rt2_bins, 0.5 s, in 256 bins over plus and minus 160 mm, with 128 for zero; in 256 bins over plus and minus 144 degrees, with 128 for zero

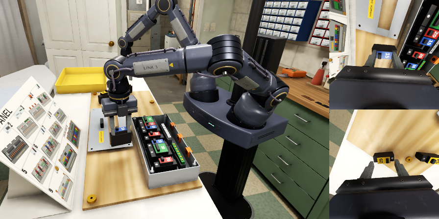R 358 -523 107, 0 0 -100, 88 47 0, 60. L 594 27 127, 0 0 -100, -100 9 0, 43. Base. Camera 792 628 532, -47 -75 -45, -86 51 6

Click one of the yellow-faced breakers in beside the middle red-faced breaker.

0 128 128 128 128 128 128 116 61 154 168 128 128 123 178 128 128 128
